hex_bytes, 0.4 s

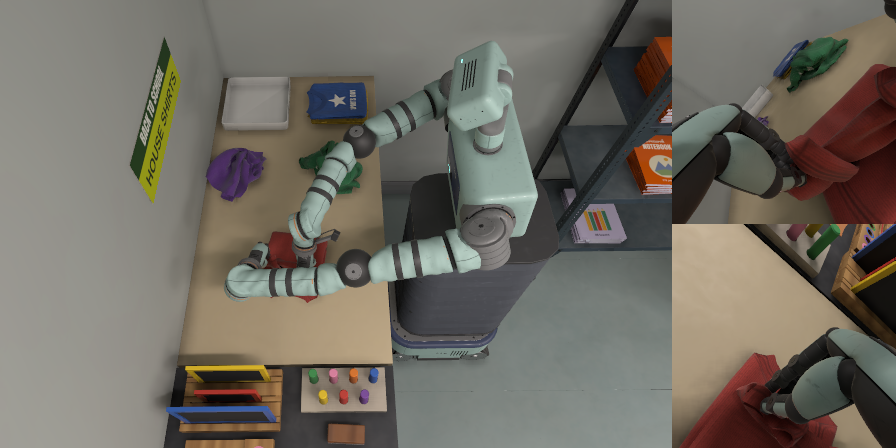R -91 1249 592, 7 95 31, -22 31 -92, 2, tips 12 26 105, 18 40 105, 3 41 106. L -218 1240 634, 4 96 29, -13 29 -95, 1, tips 13 -29 105, 18 -43 106, 5 -43 106. Base. Camera 2129, -1 86 52, 100 1 0

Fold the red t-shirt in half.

80089C9C88108177F8FFF8008008008008008008008008008128869D080F81B7F9FFF800800800800800800800800800800800800
